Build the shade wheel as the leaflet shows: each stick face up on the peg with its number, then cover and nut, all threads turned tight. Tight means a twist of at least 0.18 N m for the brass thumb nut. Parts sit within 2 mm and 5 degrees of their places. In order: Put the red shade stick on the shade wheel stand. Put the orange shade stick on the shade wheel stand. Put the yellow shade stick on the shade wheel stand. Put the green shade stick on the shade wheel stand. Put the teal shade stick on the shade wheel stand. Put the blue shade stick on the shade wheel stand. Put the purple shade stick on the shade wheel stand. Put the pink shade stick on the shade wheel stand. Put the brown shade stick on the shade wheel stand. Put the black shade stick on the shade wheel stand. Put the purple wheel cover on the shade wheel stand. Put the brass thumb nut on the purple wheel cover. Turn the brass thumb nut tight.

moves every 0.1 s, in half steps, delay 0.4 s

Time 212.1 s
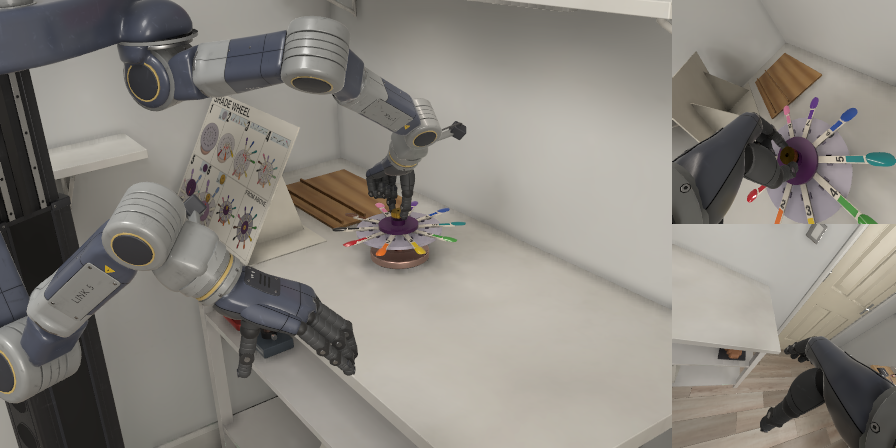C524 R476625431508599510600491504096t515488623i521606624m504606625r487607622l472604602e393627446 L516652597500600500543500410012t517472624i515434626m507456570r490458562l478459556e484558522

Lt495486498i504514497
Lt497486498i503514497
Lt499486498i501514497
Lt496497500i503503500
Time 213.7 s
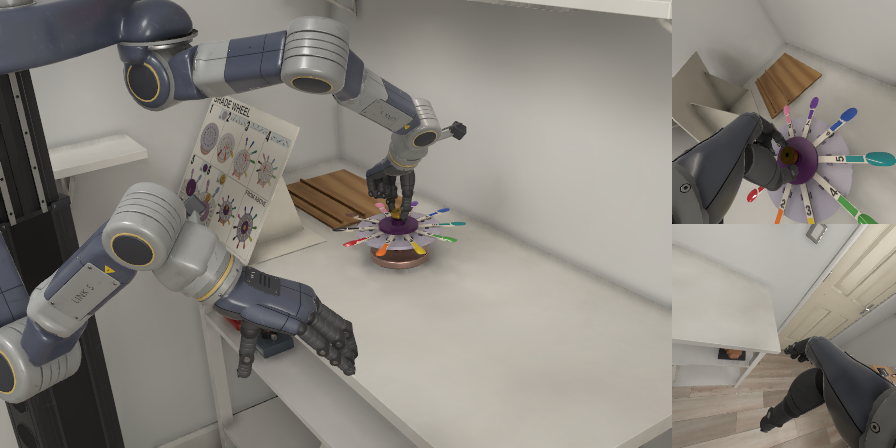C524 R476625431508599510600491504096t515488623i521606624m504606625r487607622l472604602e393627446 L516652597500600500543500410017t517475624i515431626m507456570r490458562l478459556e484558522

Lt496489498i504511497
Lt495488498i505512497
Lt495487498i506512497
Lt495486498i505513497
Lt497486498i504514497
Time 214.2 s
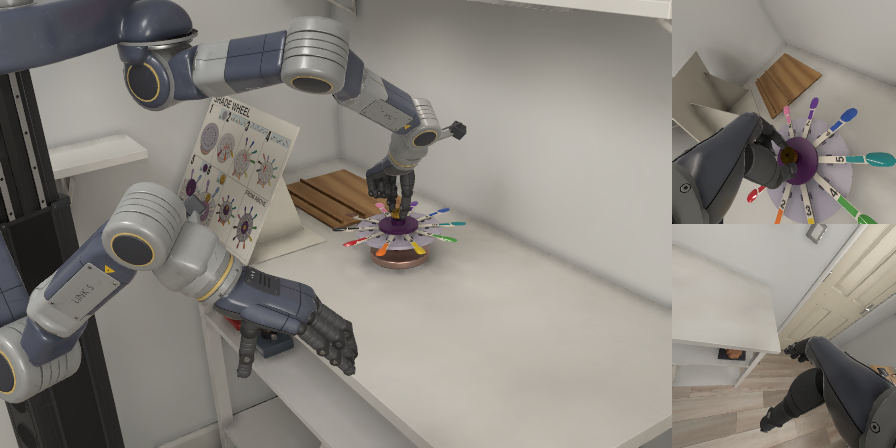C524 R476625431508599510600491504096t515488623i521606624m504606625r487607622l472604602e393627446 L516652597500600500544500410012t515472624i516434626m507456570r490458562l478459556e484558522

Lt499486498i502514497
Lt501487498i500514497
Lt496499500i503502500
Lt495502500i504498500
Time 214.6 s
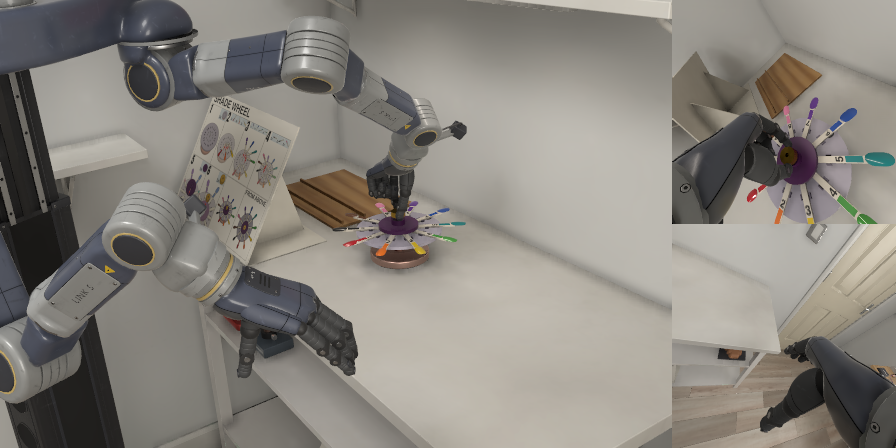C524 R476625431508599510600491504096t515488623i521606624m504606625r487607622l472604602e393627446 L516652597500600500543500410008t507469625i524436626m507456570r490458562l478459556e484558522

Lt496504500i502497499
Lt503507500i497494500
Lt511508500i489492500
Lt517507500i484493500
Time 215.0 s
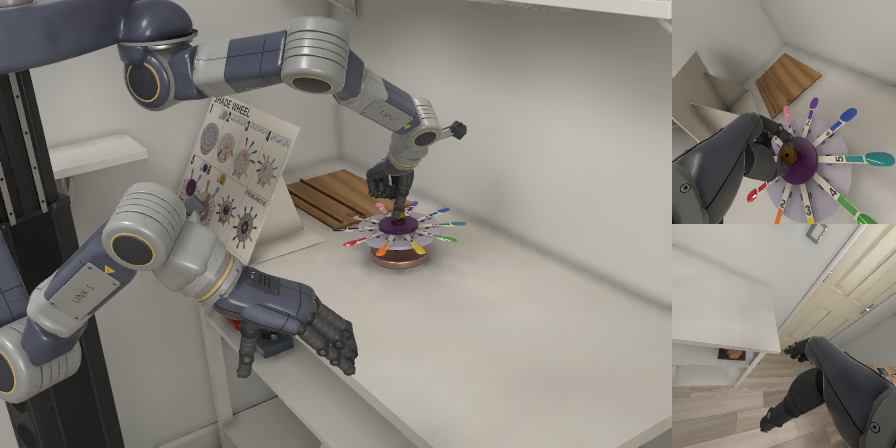C524 R476625431508599510600491504096t515488623i521606624m504606625r487607622l472604602e393627446 L516652597500600500544500410003t501466625i530439626m507456570r490458562l478459556e484558522

Lt515503500i487497500
Lt509498499i493504499
Lt503491498i499510498
Lt500487498i501513498
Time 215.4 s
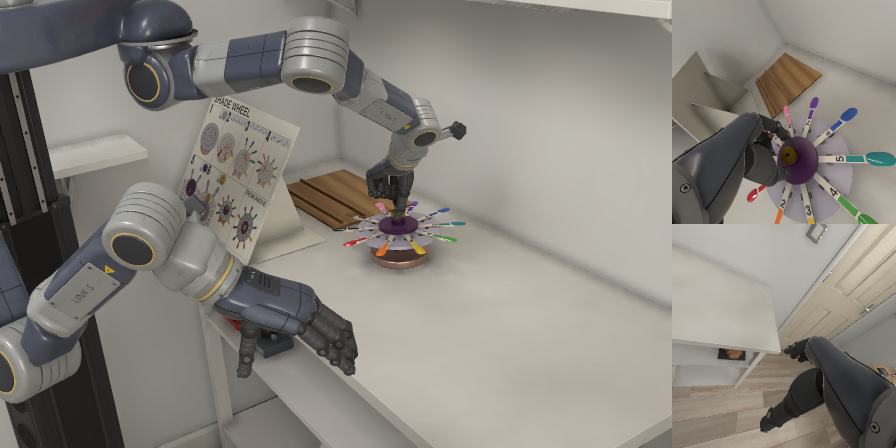C524 R476625431508599510600491504096t515488623i521606624m504606625r487607622l472604602e393627446 L516652597499600500543500410014t506473625i525432626m507456570r490458562l478459556e484558522

Lt498489498i502512498
Lt497490498
Lt496490498i503512497
Lt495489498i504512497
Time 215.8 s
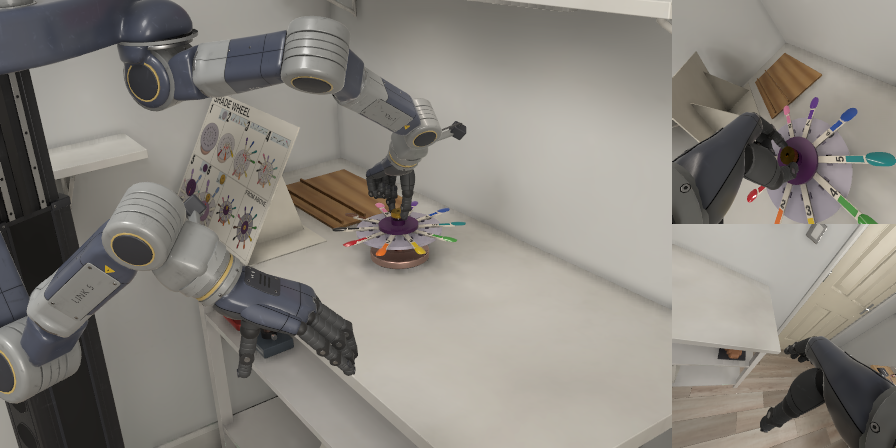C524 R476625431508599510600491504096t515488623i521606624m504606625r487607622l472604602e393627446 L516652597500600500543500410012t518472624i515433626m507456570r490458562l478459556e484558522

Lt495488498i506512497
Lt495487498i506513497
Lt496486498i505514497
Lt498486498i502514497
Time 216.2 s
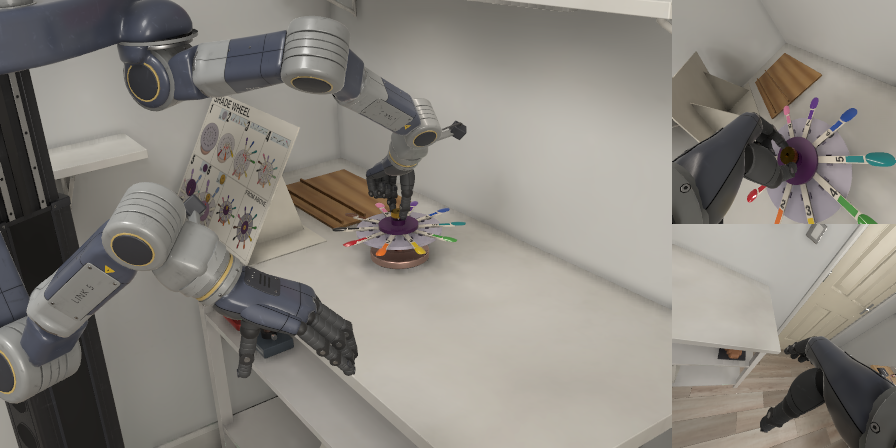C524 R476625431508599510600491504096t515488623i521606624m504606625r487607622l472604602e393627446 L516652597500600500544500410012t514472625i517434626m507456570r490458562l478459556e484558522

Lt500486498i500513497
Lt496498500i502502500
Lt495501500i504499500
Lt496503500
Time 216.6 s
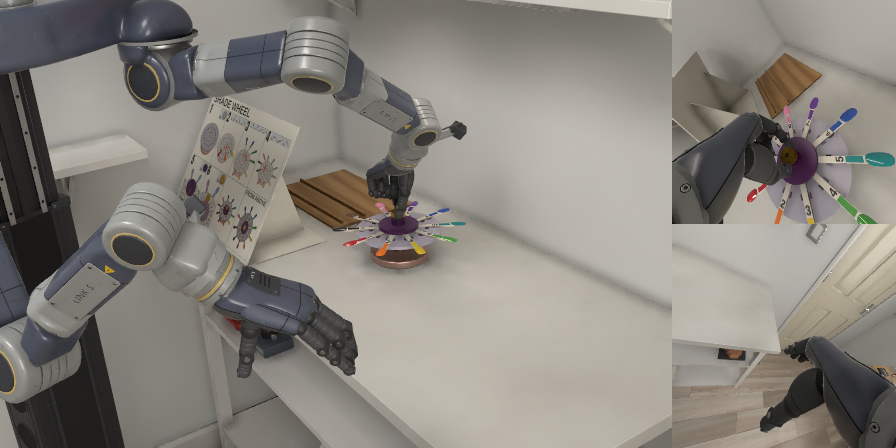C524 R476625431508599510600491504096t515488623i521606624m504606625r487607622l472604602e393627446 L516652597500600500544500410007t506468625i526437626m507456570r490458562l478459556e484558522

L497500500t500505499i499496499
Lt508508500i492493500
Lt515508500i485492500
Lt517506500i486495500
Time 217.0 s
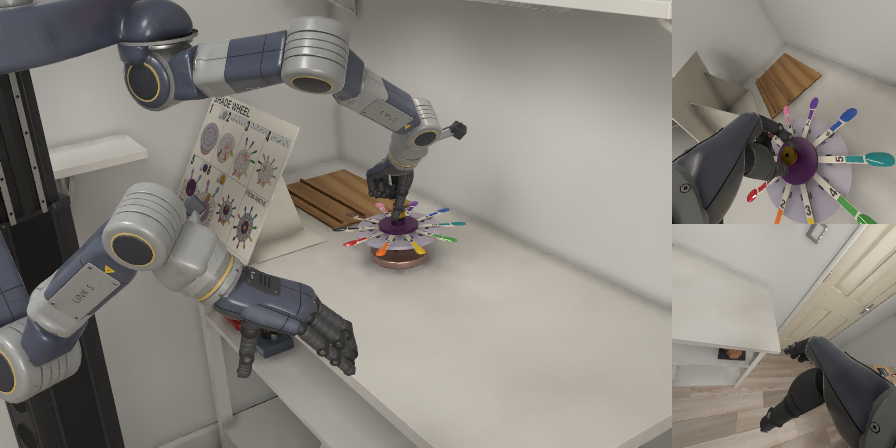C524 R476625431508599510600491504096t515488623i521606624m504606625r487607622l472604602e393627446 L516652597499600500544500410005t500467625i531438626m507456570r490458562l478459556e484558522

Lt511500499i491501499
Lt505493499i497507499
Lt501488498i500512498
Lt498488498i502512498
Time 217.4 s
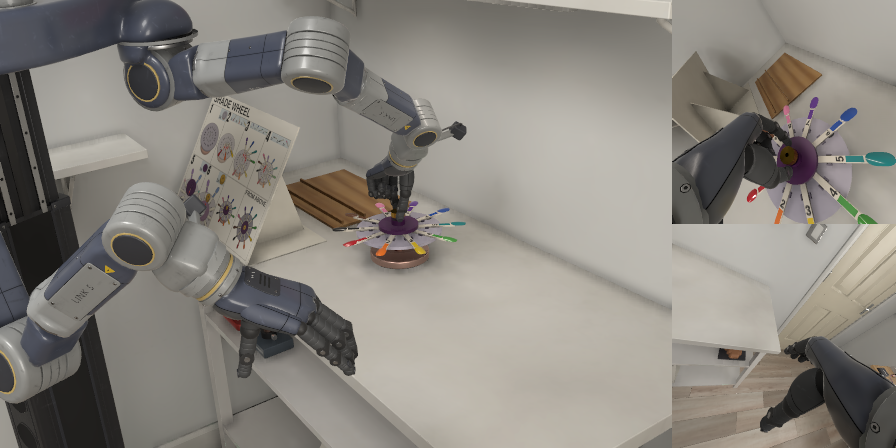C524 R476625431508599510600491504096t515488623i521606624m504606625r487607622l472604602e393627446 L516652597500600500543500410016t510475625i521431626m507456570r490458562l478459556e484558522

Lt497490498
Lt497490498i503511497
Lt496489498i504512497
Lt495488498i505512497
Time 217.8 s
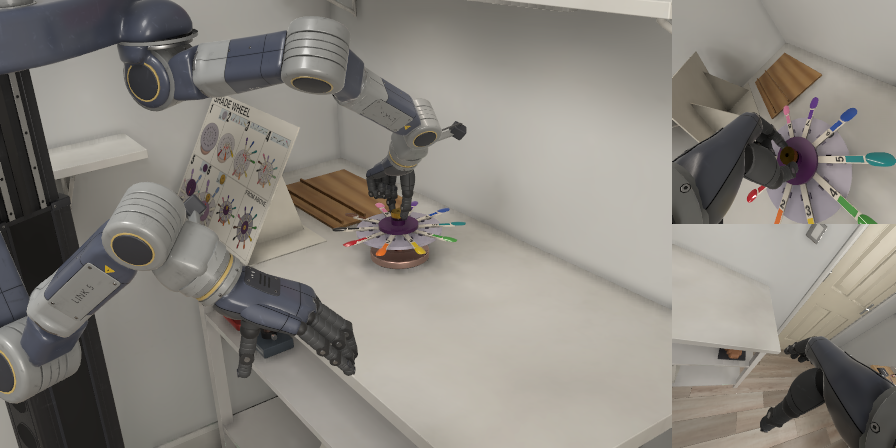C524 R476625431508599510600491504096t515488623i521606624m504606625r487607622l472604602e393627446 L516652597500600500543500410012t517472624i515434626m507456570r490458562l478459556e484558522

Lt494487498i505513497
Lt495486498i504513497
Lt497486498i503514497
Lt499486498i501514497
Lt496497500i503504500
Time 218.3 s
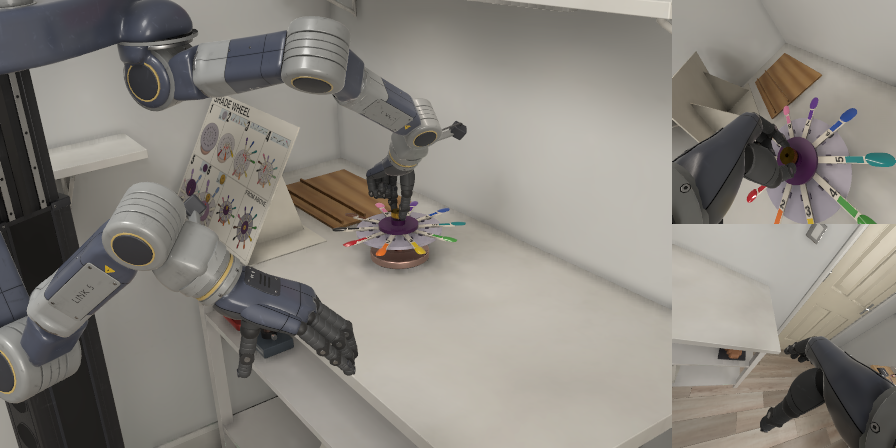C524 R476625431508599510600491504096t515488623i521606624m504606625r487607622l472604602e393627446 L516652597500600500544500410011t513472625i519434626m507456570r490458562l478459556e484558522

Lt496500500i503500500
Lt495502500i504498500
Lt498503499i501497499
Lt505507500i495494500
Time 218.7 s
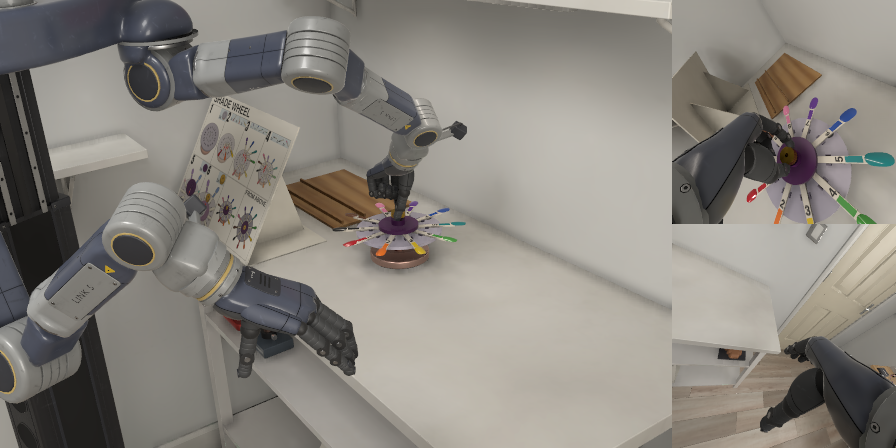C524 R476625431508599510600491504096t515488623i521606624m504606625r487607622l472604602e393627446 L516652597500600500543500410004t504467625i528439626m507456570r490458562l478459556e484558522

Lt514508500i488492500
Lt517507500i484494500
Lt513502500i488498500
Lt507496499i494505499
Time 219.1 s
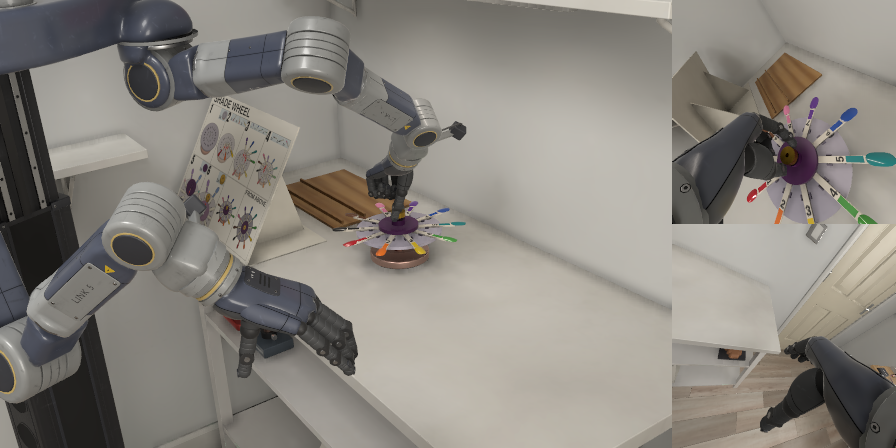C524 R476625431508599510600491504096t515488623i521606624m504606625r487607622l472604602e393627446 L516652597499600500544500410006t498468625i532438626m507456570r490458562l478459556e484558522

Lt503490498i500511498
Lt501487498i502513498
Lt498489498i502512498
Lt497490498
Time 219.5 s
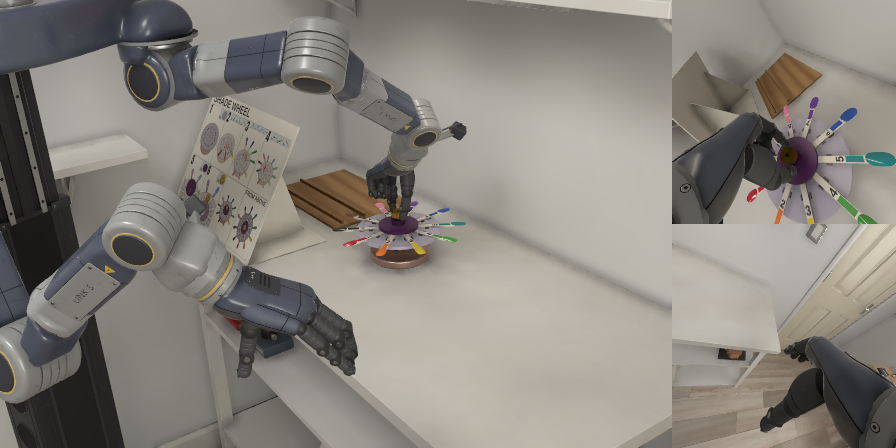C524 R476625431508599510600491504096t515488623i521606624m504606625r487607622l472604602e393627446 L516652597500600500543500410017t516475625i515430626m507456570r490458562l478459556e484558522

Lt496490498i503512497
Lt495489498i505512497
Lt495488498i506513497
Lt495486498i506513497
Lt496485498i504514497
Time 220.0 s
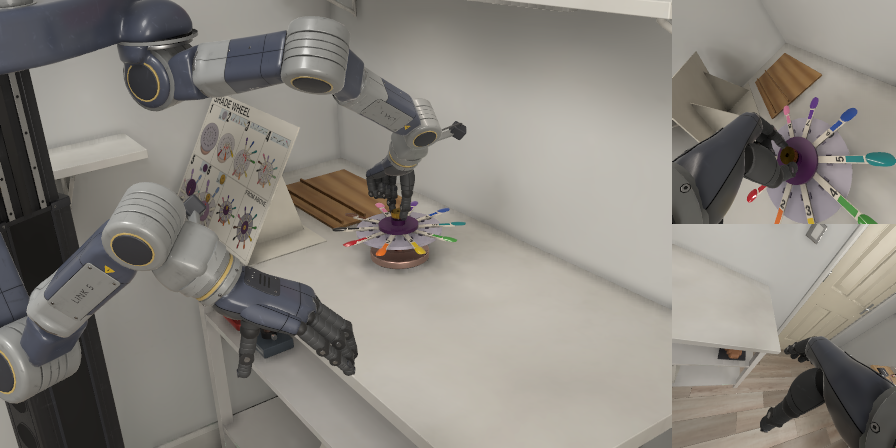C524 R476625431508599510600491504096t515488623i521606624m504606625r487607622l472604602e393627446 L516652597500600500543500410012t516472625i515434626m507456570r490458562l478459556e484558522

Li502514497
Lt500486498
Lt496499499i503502499
Lt495502500i504499499
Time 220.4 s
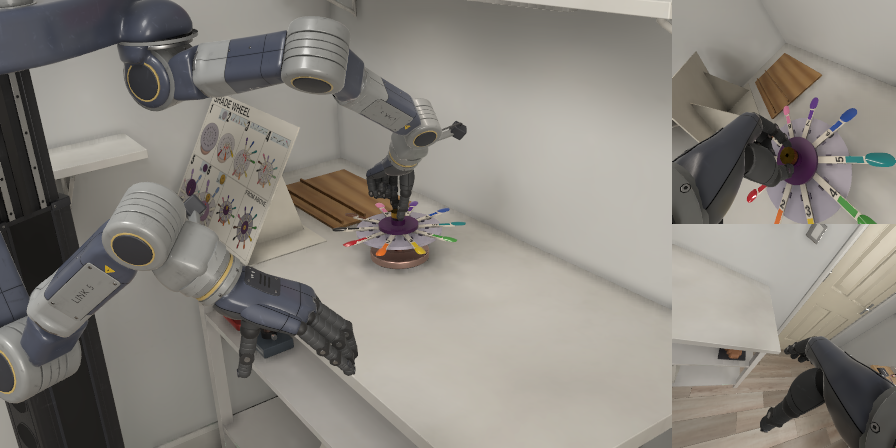C524 R476625431508599510600491504096t515488623i521606624m504606625r487607622l472604602e393627446 L516652597500600500544500410009t509470625i523435626m507456570r490458562l478459556e484558522

Lt496503500i503497499
Lt502506500i498495500
Lt510508500i490492500
Lt517508500i485493500
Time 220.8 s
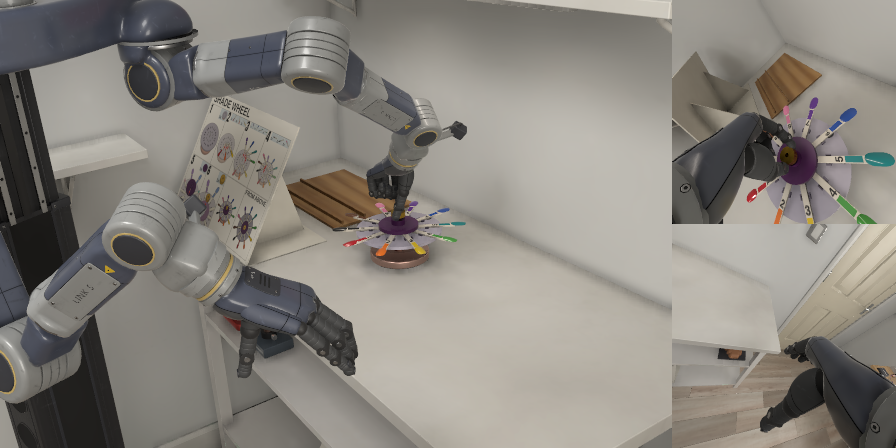C524 R476625431508599510600491504096t515488623i521606624m504606625r487607622l472604602e393627446 L516652597500600500543500410004t501466624i530439626m507456570r490458562l478459556e484558522

Lt516505500i486496500
Lt510498499i492502500
Lt504492498i498509499
Lt500487498i501513498
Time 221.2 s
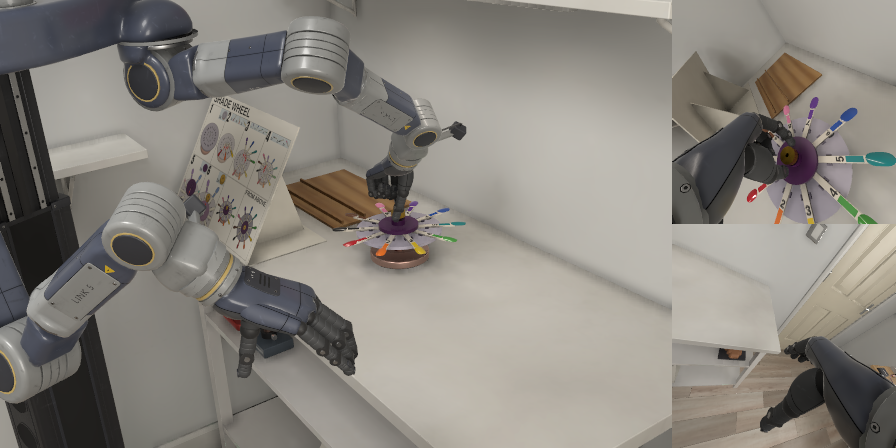C524 R476625431508599510600491504096t515488623i521606624m504606625r487607622l472604602e393627446 L516652597499600500543500410014t505473625i525432626m507456570r490458562l478459556e484558522

Lt498489498i502512498
Lt497490498
Lt496490498i503511497
Lt495489498i504512497
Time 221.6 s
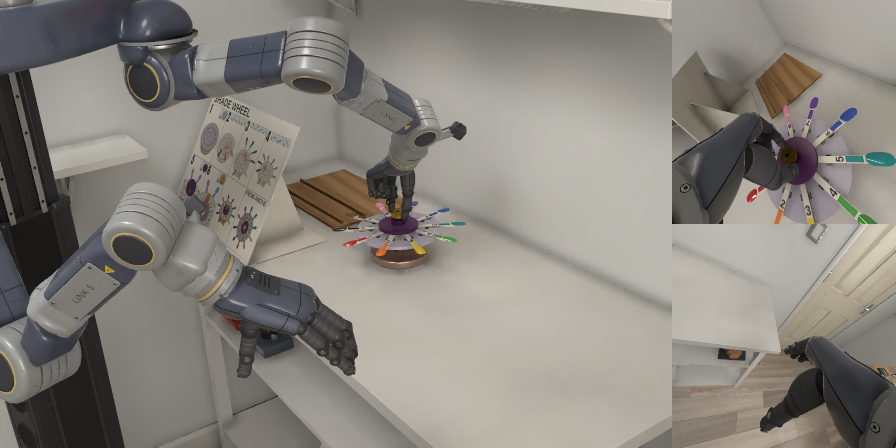C524 R476625431508599510600491504096t515488623i521606624m504606625r487607622l472604602e393627446 L516652597500600500543500410014t518473624i515432626m507456570r490458562l478459556e484558522

Lt494488498i505512497
Lt494487498i505513497
Lt496486498i505513497
L496500499t498486498i503514497
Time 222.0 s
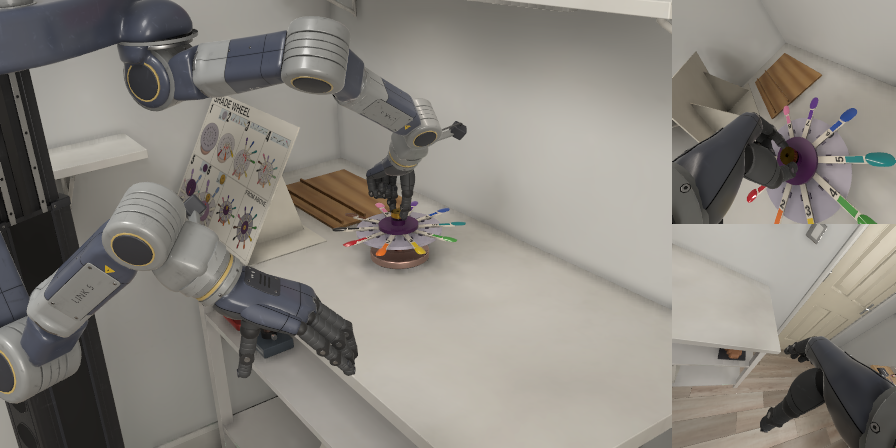C524 R476625431508599510600491504096t515488623i521606624m504606625r487607622l472604602e393627446 L516652597500600500543500410012t516472624i516434626m507456570r490458562l478459556e484558522

Lt499486498i501514497
Lt496497500i503503500
Lt495501500i503500500
Lt495502500i503498500
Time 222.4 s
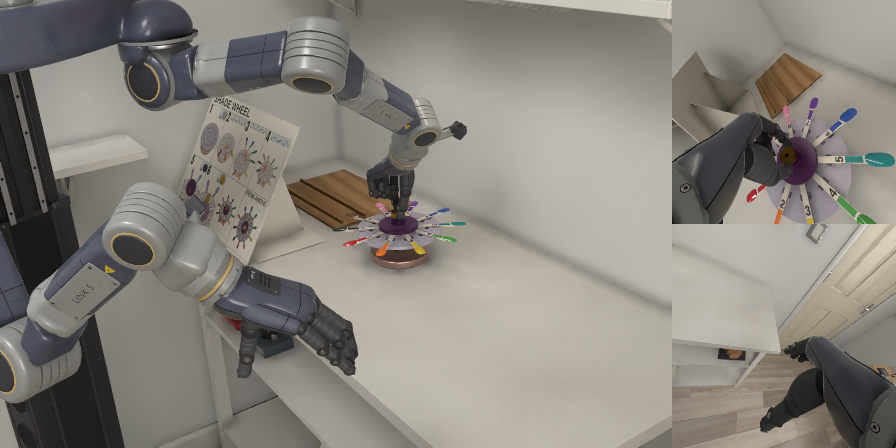C524 R476625431508599510600491504096t515488623i521606624m504606625r487607622l472604602e393627446 L516652597500600500543500410008t507470625i524436626m507456570r490458562l478459556e484558522

Lt499504500i500496500
Lt507507500i494493500
Lt515508500i487492500
Lt517507500i484494500
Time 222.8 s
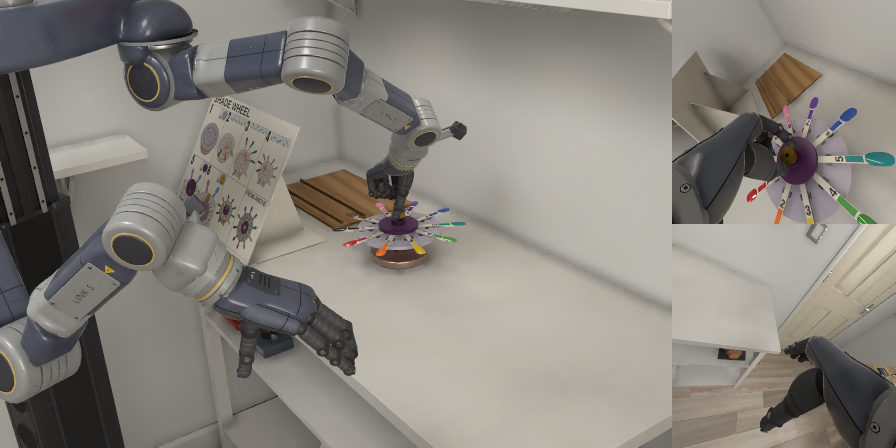C524 R476625431508599510600491504096t515488623i521606624m504606625r487607622l472604602e393627446 L516652597499600500544500410004t500467625i531439626m507456570r490458562l478459556e484558522

Lt512502499i489500499
Lt506495499i496506499
Lt502489498i501512498
Lt500487498i501513498
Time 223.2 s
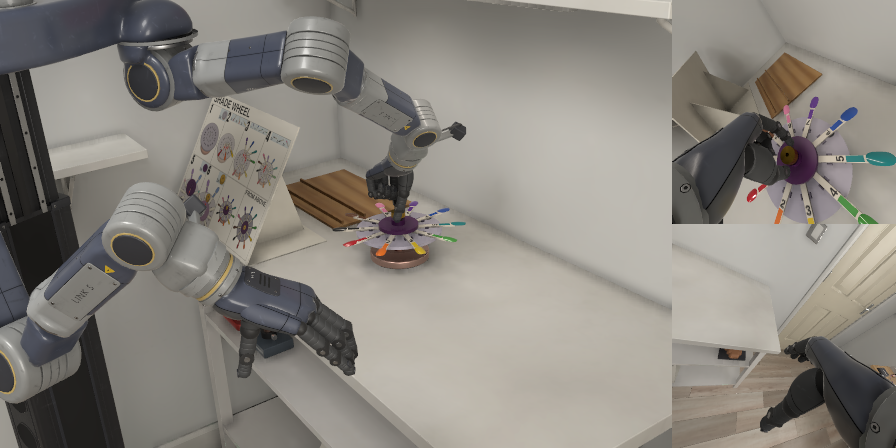C524 R476625431508599510600491504096t515488623i521606624m504606625r487607622l472604602e393627446 L516652597499600500543500410015t509474625i523431626m507456570r490458562l478459556e484558522

Lt497490498i501512498
Li502511497
Lt496489498i504512497
Lt495489498i505512497
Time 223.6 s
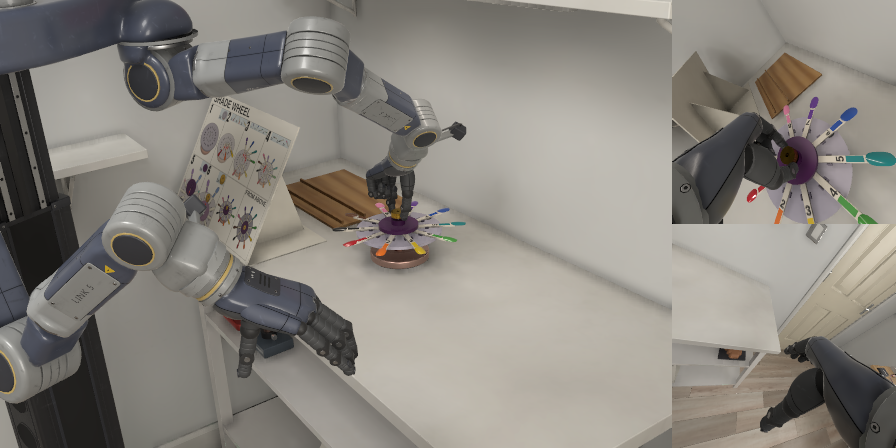C524 R476625431508599510600491504096t515488623i521606624m504606625r487607622l472604602e393627446 L516652597499600500543500410013t518473624i515433626m507456570r490458562l478459556e484558522

Lt495487498i506513497
Lt495486498i505513497
Lt496486498i504514497
Lt498486498i502514497
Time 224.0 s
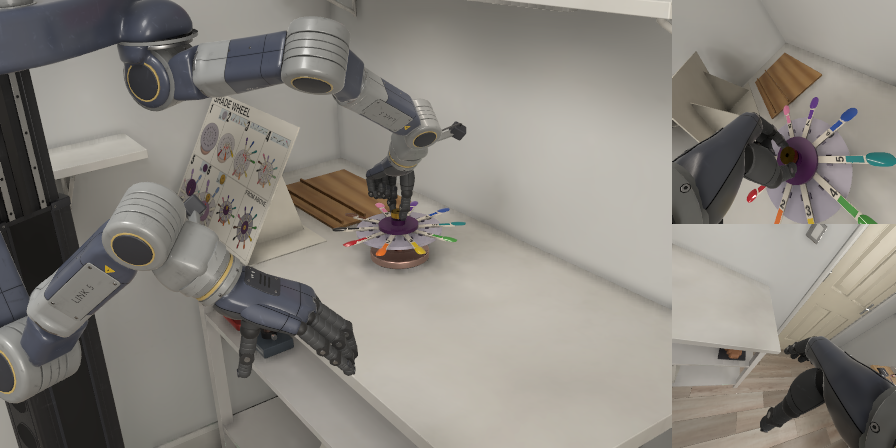C524 R476625431508599510600491504096t515488623i521606624m504606625r487607622l472604602e393627446 L516652597500600500544500410012t513472625i518434626m507456570r490458562l478459556e484558522

hold
Lt496499500i503502499
Lt495502500i504498499
Lt497504500i503497500
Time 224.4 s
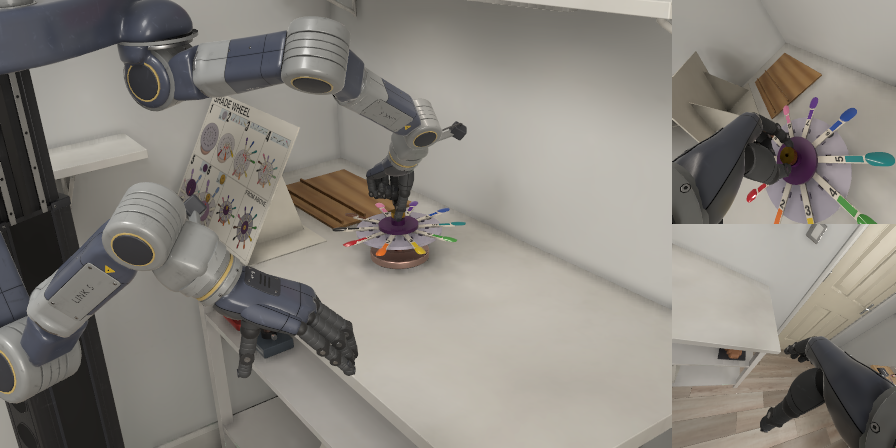C524 R476625431508599510600491504096t515488623i521606624m504606625r487607622l472604602e393627446 L516652597500600500543500410005t504467625i528438626m507456570r490458562l478459556e484558522

Lt503507500i497494500
Lt512508500i489492500
Lt517507500i484493500
Lt515503500i487497500
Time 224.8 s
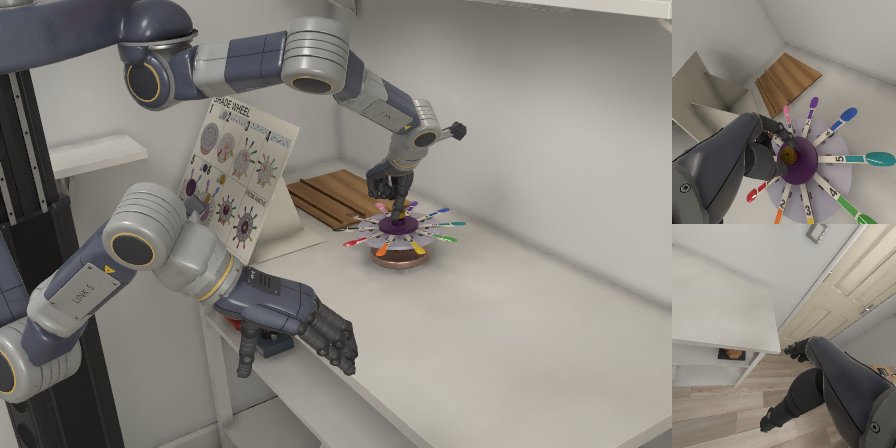C524 R476625431508599510600491504096t515488623i521606624m504606625r487607622l472604602e393627446 L516652597499600500544500410005t499467625i532438626m507456570r490458562l478459556e484558522

Lt508498499i493504499
Lt503491498i499510498
Lt500487498i501513498
Lt498489498i502512498
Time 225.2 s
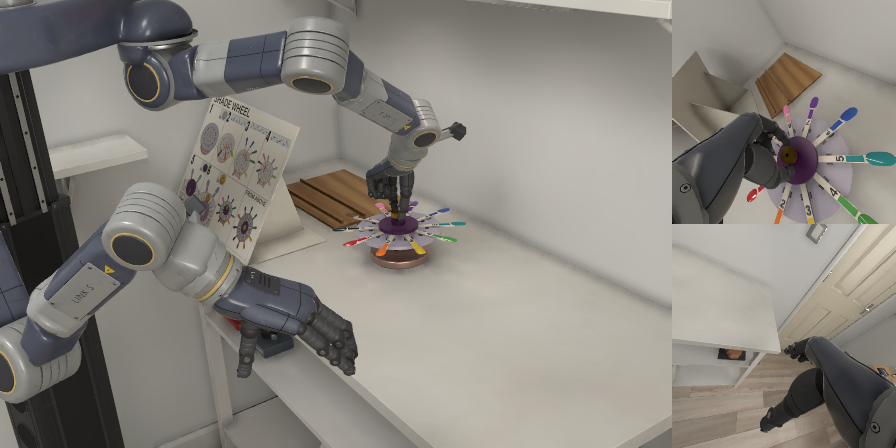C524 R476625431508599510600491504096t515488623i521606624m504606625r487607622l472604602e393627446 L516652597499600500543500410017t515475625i517430626m507456570r490458562l478459556e484558522

Lt497490498
Lt496490497i503511497
Lt495489498i504512497
Lt495488498i505512497
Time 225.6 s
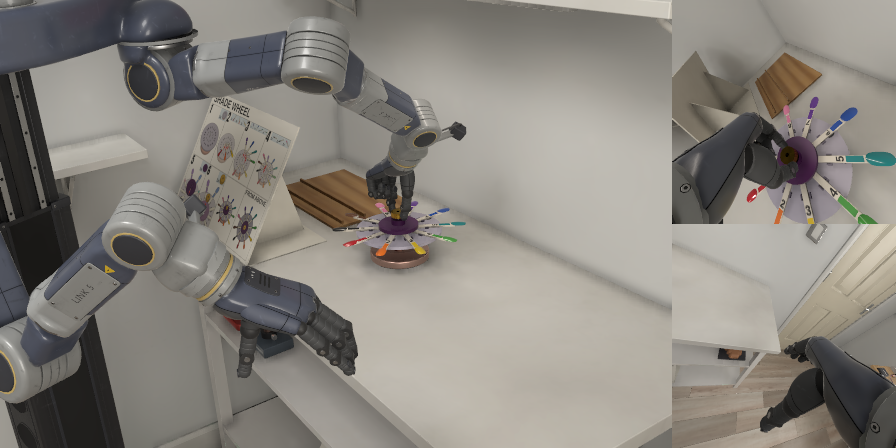C524 R476625431508599510600491504096t515488623i521606624m504606625r487607622l472604602e393627446 L516652597500600500543500410012t518472624i515434626m507456570r490458562l478459556e484558522

Lt495487498i505513497
Lt496486498i504514497
Lt498486498i503514497
Lt500486498i501514497
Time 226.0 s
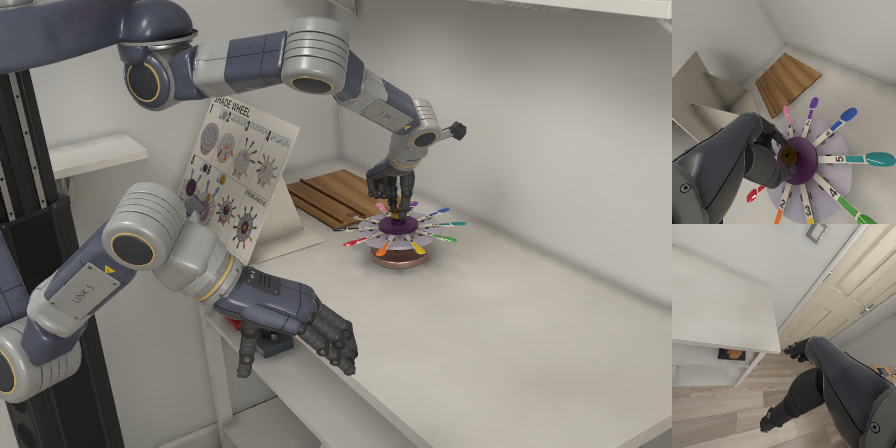C524 R476625431508599510600491504096t515488623i521606624m504606625r487607622l472604602e393627446 L516652597500600500544500410011t513472625i518434626m507456570r490458562l478459556e484558522

Lt496498500i503503500
Lt495501500i504499500
Lt495503500
Lt500505499i499496499
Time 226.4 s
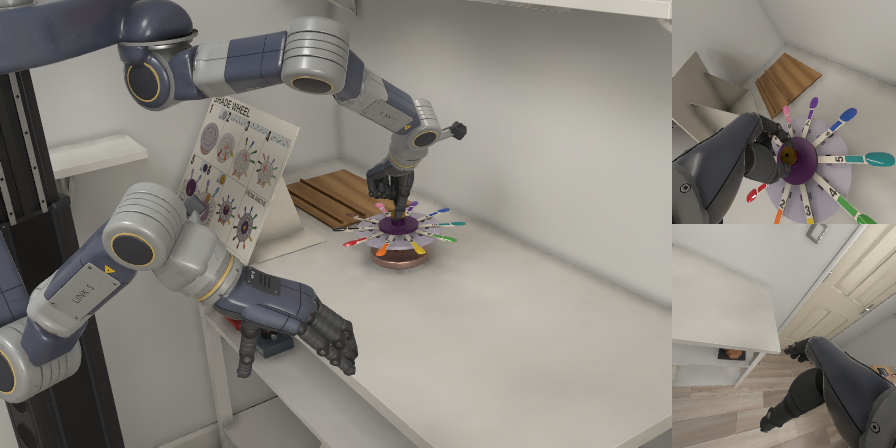C524 R476625431508599510600491504096t515488623i521606624m504606625r487607622l472604602e393627446 L516652597500600500543500410005t504467625i528438626m507456570r490458562l478459556e484558522

Lt508508500i492493500
Lt516508500i486492500
Lt517506500i485494500
Lt511500499i490500499
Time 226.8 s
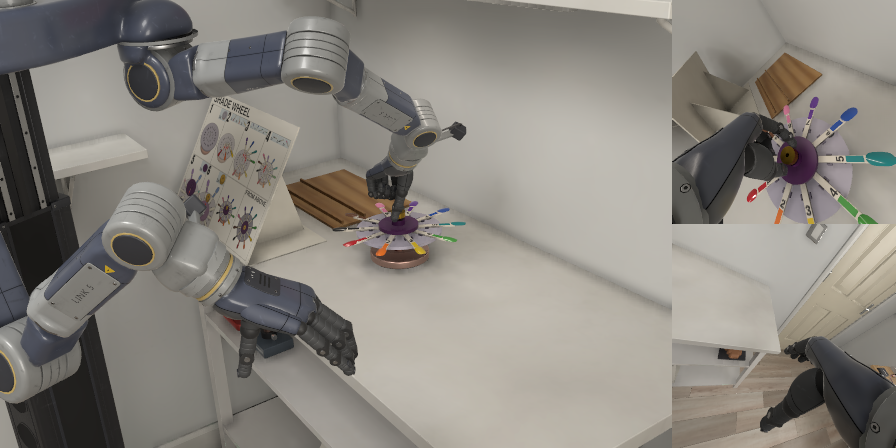C524 R476625431508599510600491504096t515488623i521606624m504606625r487607622l472604602e393627446 L516652597499600500544500410007t499469625i532438626m507456570r490458562l478459556e484558522

Lt505493499i497507499
Lt501488498i501513498
Lt498488498i502513498
Lt497490498
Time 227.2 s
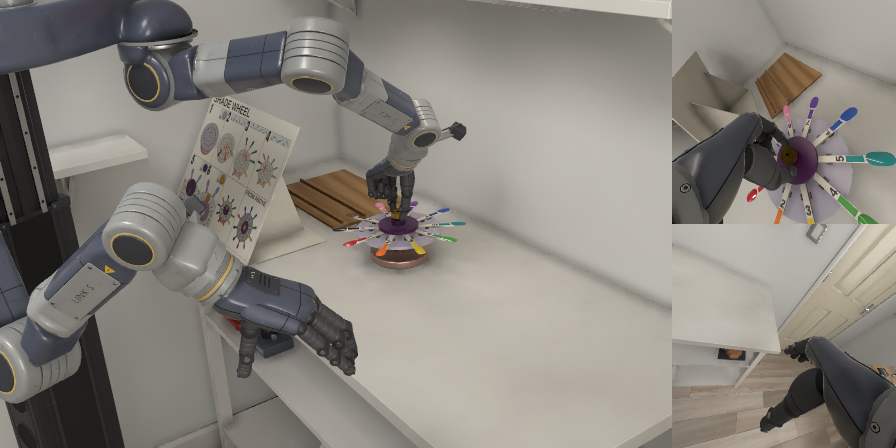C524 R476625431508599510600491504096t515488623i521606624m504606625r487607622l472604602e393627446 L516652597500600500543500410018t517476624i515430626m507456570r490458562l478459556e484558522

Lt496490498i502511497
Lt496489498i504512497
Lt495488498i505512497
Lt495487498i506513497
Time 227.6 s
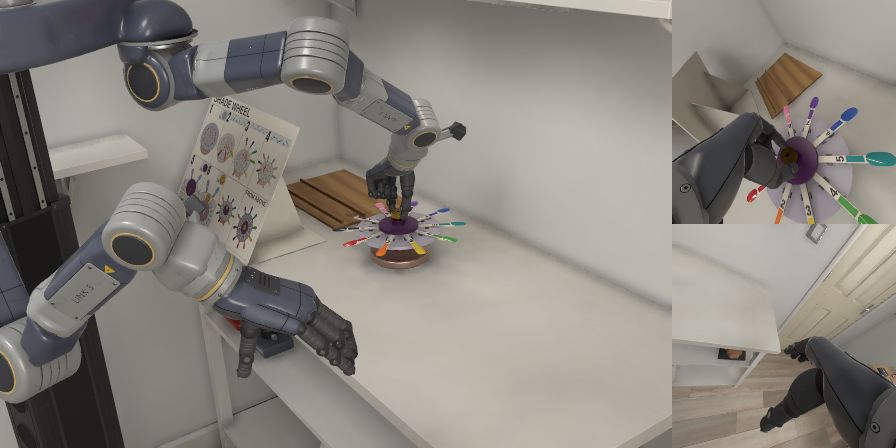C524 R476625431508599510600491504096t515488623i521606624m504606625r487607622l472604602e393627446 L516652597500600500543500410012t517472624i515434626m507456570r490458562l478459556e484558522

Lt496486498i505513497
Lt497486498i503514497
Lt499486498i501514497
Lt496497500i503504500
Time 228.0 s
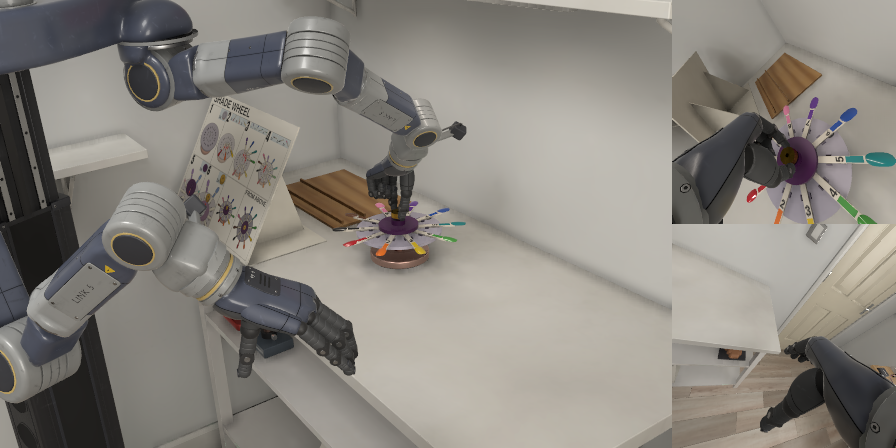C524 R476625431508599510600491505096t515488623i521606624m504606625r487607622l472604602e393627446 L516652597500600500544500410011t511471625i520434626m507456570r490458562l478459556e484558522

Lt496500500i504501500
Lt495502500i504498500
Lt498504499i501497499
Lt505507500i495494500
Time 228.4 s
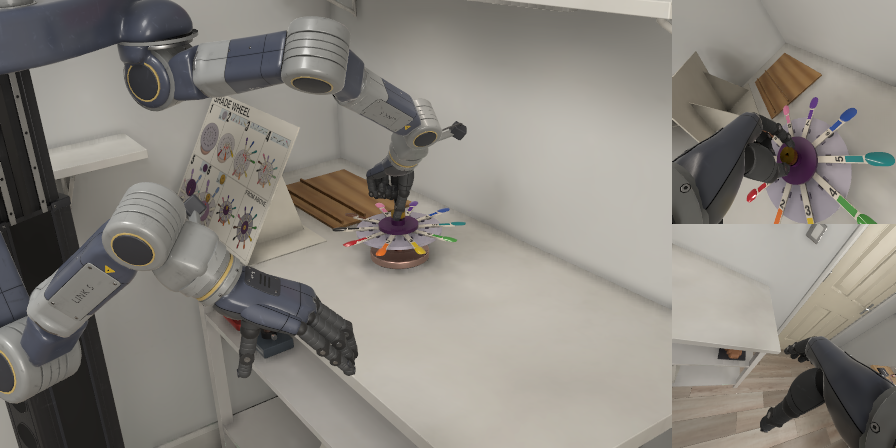C524 R476625431508599510600491504096t515488623i521606624m504606625r487607622l472604602e393627446 L516652597500600500543500410004t503466625i529439626m507456570r490458562l478459556e484558522

Lt513508500i488492500
Lt517507500i484494500
Lt514502500i488498500
Lt507496499i494505499
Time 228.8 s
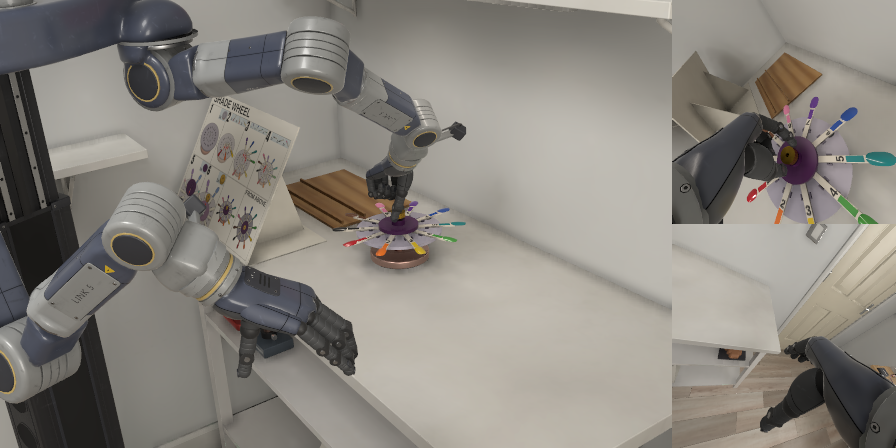C524 R476625431508599510600491504096t515488623i521606624m504606625r487607622l472604602e393627446 L516652597499600500544500410009t500470624i530436626m507456570r490458562l478459556e484558522

Lt502490498i500511498
Lt500487498i501513498
Lt498489498i502512498
Lt497490498
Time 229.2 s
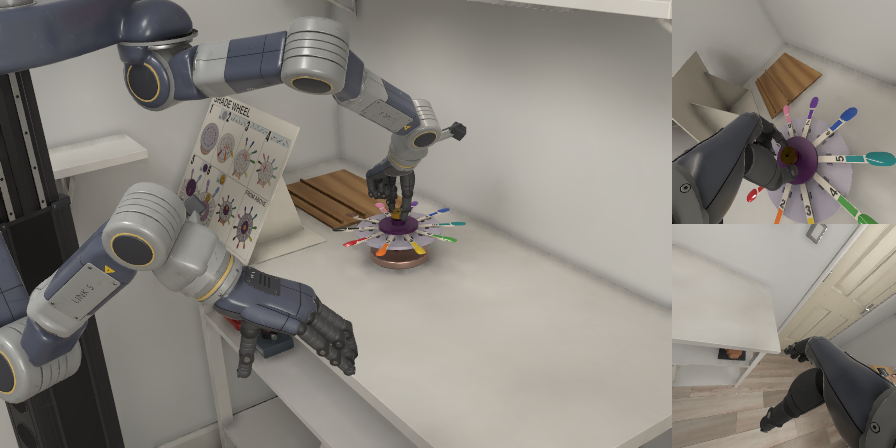C524 R476625431508599510600491504096t515488623i521606624m504606625r487607622l472604602e393627446 L516652597500600500543500410017t517476625i515430626m507456570r490458562l478459556e484558522

Lt496490498i504512497
Lt495489498i505512497
Lt494488498i505513497
Lt495486497i505513496
Lt496486498i504514497
